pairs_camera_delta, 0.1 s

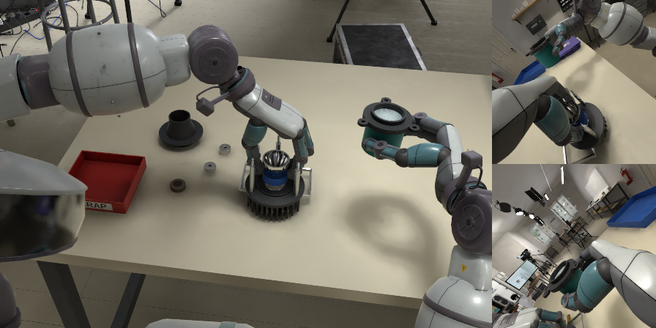R 241 -49 902, -76 -26 60, 63 -51 58, 58, tips 26 18 153, 29 96 154, 6 96 154. L 56 5 990, 0 75 66, -100 -5 6, 39, tips 22 -28 153, 30 -89 155, 6 -84 153. Base. Camera 746, 0 -75 -66

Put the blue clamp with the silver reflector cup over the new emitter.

R: position x=+0 y=-1 z=-1 rotation rx=+0.0 ry=-0.1 rz=-0.1 grip=-15 thumb thumb_x=+3 thumb_y=+42 thumb_z=-11 index index_x=+0 index_y=-25 index_z=-5 middle middle_x=+1 middle_y=-15 middle_z=-4 | L: position x=+0 y=+1 z=+1 rotation rx=+0.1 ry=+0.0 rz=+0.0 grip=-14 thumb thumb_x=+1 thumb_y=-11 thumb_z=-2 index index_x=+0 index_y=+11 index_z=-2 middle middle_x=+0 middle_y=+0 middle_z=+0 | base forward=+0 left=+0 turn_left=+0.0
